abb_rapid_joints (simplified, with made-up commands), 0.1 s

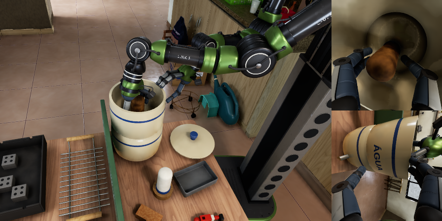R joints -29 -1 97 2 -73 -6, 547 58 246, 73 51 -46, 37 26 89, 96, tips 0 -57 146, 12 56 147, -12 56 147. L joints -9 33 59 -21 -81 -115, 654 136 229, -16 -24 -96, 55 79 -29, 63, tips 0 41 146, 12 -40 147, -12 -40 147. Torso joints 845. Base. Camera 640 788 806, -11 -74 -67, -99 5 10
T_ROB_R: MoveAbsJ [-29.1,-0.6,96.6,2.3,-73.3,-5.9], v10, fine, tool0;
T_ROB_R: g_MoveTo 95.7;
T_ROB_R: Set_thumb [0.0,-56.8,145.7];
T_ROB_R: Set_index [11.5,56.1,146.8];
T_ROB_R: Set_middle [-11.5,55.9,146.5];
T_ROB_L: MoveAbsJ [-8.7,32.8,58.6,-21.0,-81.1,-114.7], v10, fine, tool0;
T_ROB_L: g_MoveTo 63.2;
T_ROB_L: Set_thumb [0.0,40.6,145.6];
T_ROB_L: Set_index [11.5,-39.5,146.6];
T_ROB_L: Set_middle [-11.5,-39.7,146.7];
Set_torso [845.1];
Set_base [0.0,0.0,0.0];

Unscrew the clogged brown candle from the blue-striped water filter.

T_ROB_R: MoveAbsJ [-29.1,0.3,94.6,2.1,-75.2,-5.8], v150, fine, tool0;
T_ROB_R: g_MoveTo 80.6;
T_ROB_R: Set_thumb [0.0,-56.6,145.2];
T_ROB_R: Set_index [11.5,27.8,147.4];
T_ROB_R: Set_middle [-11.5,27.8,146.5];
T_ROB_L: MoveAbsJ [-8.4,32.6,58.8,-11.0,-70.3,-150.5], v400, fine, tool0;
T_ROB_L: g_MoveTo 63.9;
T_ROB_L: Set_thumb [0.0,40.6,145.7];
T_ROB_L: Set_index [11.5,-39.9,146.6];
T_ROB_L: Set_middle [-11.5,-40.3,146.7];
Set_torso [844.1];
Set_base [0.0,0.2,0.0];
